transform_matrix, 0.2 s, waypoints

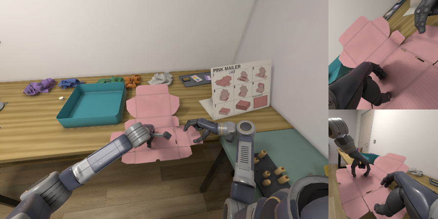R 478 -216 55, 7 61 -79, 79 45 42, 55, tips 15 11 124, 24 81 126, 7 81 125, -10 40 67, -21 39 60. L 505 -16 17, 0 0 -100, -98 22 0, 44, tips 15 -17 124, 24 -78 126, 7 -76 125, -10 -40 66, -21 -39 59. Base. Head -10 43. Camera 112 -16 602, 71 -13 -69, -18 -98 0
right matrix: -0.613 0.787 0.073 0.478 0.654 0.453 0.607 -0.216 0.444 0.420 -0.792 0.055; gripper: 0.055; thumb: 0.015 0.011 0.124; index: 0.024 0.081 0.126; middle: 0.007 0.081 0.125; ring: -0.010 0.040 0.067; little: -0.021 0.039 0.060
left matrix: -0.219 -0.976 0.000 0.505 -0.976 0.219 -0.004 -0.016 0.004 -0.001 -1.000 0.017; gripper: 0.044; thumb: 0.015 -0.017 0.124; index: 0.024 -0.078 0.126; middle: 0.007 -0.076 0.125; ring: -0.010 -0.040 0.066; little: -0.021 -0.039 0.059
base: 0.000 0.000 0.000
head: -0.181 0.758

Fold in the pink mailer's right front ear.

right matrix: -0.732 0.674 0.100 0.460 0.579 0.538 0.613 -0.215 0.359 0.507 -0.783 0.047; middle: 0.007 0.082 0.126
left matrix: -0.217 -0.976 -0.033 0.499 -0.976 0.217 0.006 -0.014 0.001 0.033 -0.999 0.002; gripper: 0.043; thumb: 0.014 -0.016 0.125; index: 0.024 -0.075 0.126; middle: 0.006 -0.072 0.127
head: -0.182 0.758
